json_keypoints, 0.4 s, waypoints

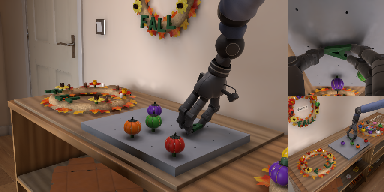R 717 -499 63, 7 34 -94, -95 31 4, 56, tips 0 -39 176, 15 41 178, -15 38 178. Camera -162 -802 372, 85 47 -24, 49 -87 3
{"arm": {"points": [708.5, -539.5, 175.0, 753.3, -510.5, 61.1, 681.4, -487.0, 63.9], "thumb": [0.0, -38.5, 176.4], "index": [15.2, 41.0, 177.9], "middle": [-15.2, 38.3, 178.2]}}

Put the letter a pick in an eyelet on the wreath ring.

{"arm": {"points": [708.4, -538.8, 182.0, 745.8, -507.4, 68.5, 689.6, -489.0, 70.5], "thumb": [0.0, -33.5, 175.4], "index": [15.2, 36.0, 176.9], "middle": [-15.2, 33.3, 177.2]}}
